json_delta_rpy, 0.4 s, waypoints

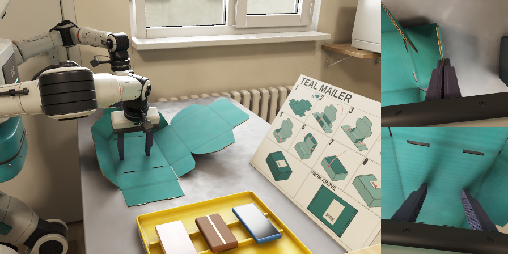R 451 -71 18, 0 38 -92, -100 -1 0, 70. L 458 169 62, 1 -1 -100, -1 100 -1, 2. Base. Camera 318 -999 500, 30 87 -39, 95 -32 0

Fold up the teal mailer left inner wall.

{"right": {"position": {"x": -0.3, "y": -1.3, "z": -9.8}, "rotation": {"roll": -0.4, "pitch": 0.2, "yaw": -0.1}}, "left": {"position": {"x": 0.5, "y": -19.6, "z": 43.4}, "rotation": {"roll": 0.8, "pitch": 0.5, "yaw": 0.0}, "grip": 0.00}}
